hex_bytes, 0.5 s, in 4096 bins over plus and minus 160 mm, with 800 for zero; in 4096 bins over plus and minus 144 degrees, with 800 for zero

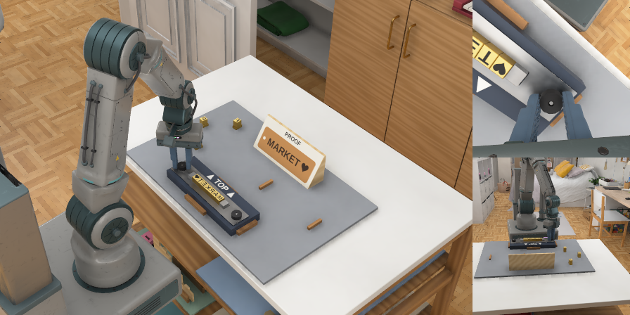R -138 1165 1304, 1 100 0, -99 1 11, 24. Camera 1218, 0 66 75, 100 0 0

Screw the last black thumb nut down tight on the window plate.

7FF7FF8007FC807B8FFFB
